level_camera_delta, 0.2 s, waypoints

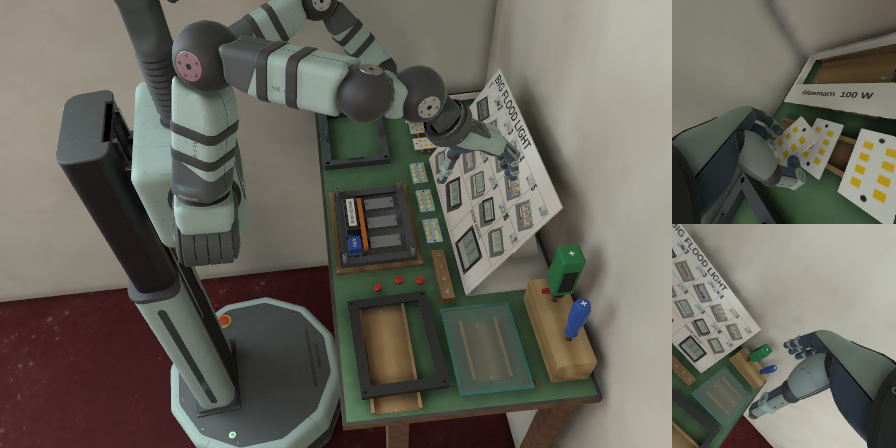R 158 645 621, 0 100 0, 98 0 19, 81, tips 13 -10 103, 18 89 104, 3 90 105, -11 90 102. L 131 1046 1231, 16 99 -3, -38 3 -93, 23, tips 13 -15 90, 14 -63 91, 5 -37 55, -9 -35 49. Base. Camera 1869, -6 77 64, 100 8 0

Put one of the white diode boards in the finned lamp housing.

R500500500500500500500 L488486454500535500485t500497499i501504499m500500498r500500499 B500499500
